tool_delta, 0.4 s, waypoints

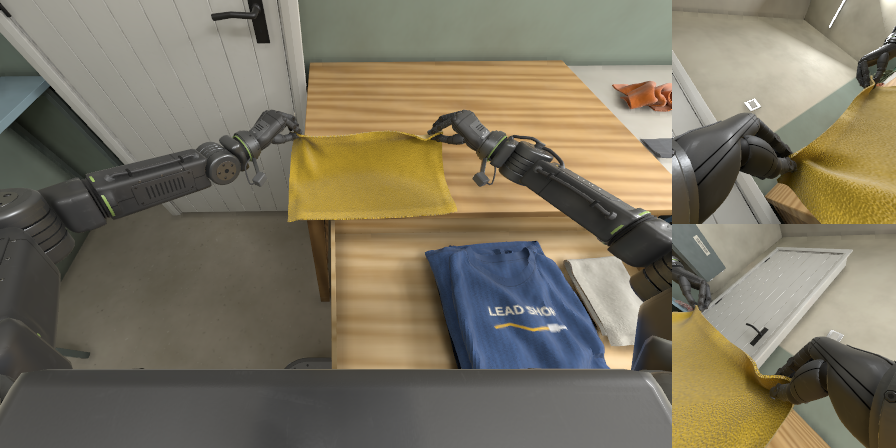R 235 406 519, -53 62 58, -42 -79 46, 1, tips 13 29 106, 19 43 106, 2 42 107, -11 38 102, -24 40 92. L -94 406 519, 54 61 58, -42 79 -45, 0, tips 12 -33 105, 17 -43 106, 4 -41 106, -11 -38 102, -23 -40 92. Base. Head 0 57. Camera 637, 0 84 54, 100 0 0

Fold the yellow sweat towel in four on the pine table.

R495500507500499500499t502519494i498491497m501493496r500500500l500500500 L495500507500499499500t501485495i500510496m500504498r500500500l500499500
